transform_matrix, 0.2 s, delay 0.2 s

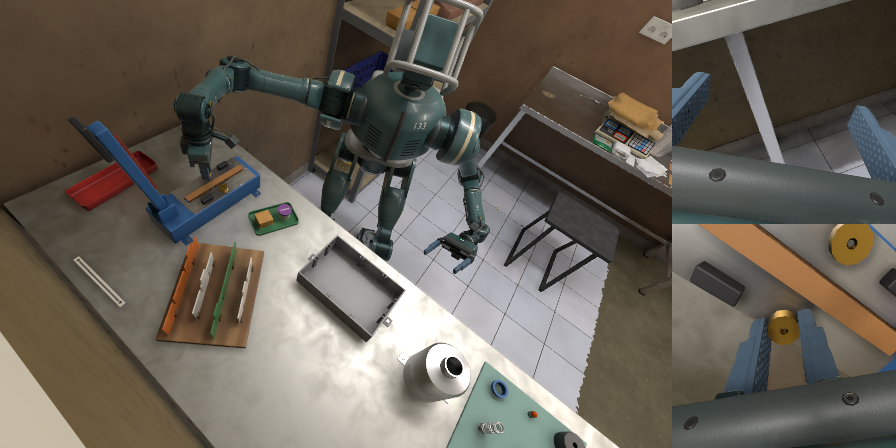R 422 -497 888, 0 0 -100, 93 36 0, 23. L 382 277 744, 76 -65 -7, -61 -67 -42, 110. Base. Camera 975 -131 1585, -59 3 -81, -21 96 19
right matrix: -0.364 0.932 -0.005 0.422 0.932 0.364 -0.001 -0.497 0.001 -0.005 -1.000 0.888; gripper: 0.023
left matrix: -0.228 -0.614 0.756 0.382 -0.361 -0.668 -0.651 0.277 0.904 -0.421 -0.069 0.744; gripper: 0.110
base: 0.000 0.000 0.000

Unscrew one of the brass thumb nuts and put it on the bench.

right matrix: -0.962 0.273 0.006 0.423 0.273 0.962 -0.002 -0.498 -0.007 0.000 -1.000 0.891; gripper: 0.000
left matrix: -0.228 -0.614 0.756 0.382 -0.361 -0.667 -0.651 0.277 0.904 -0.421 -0.070 0.744
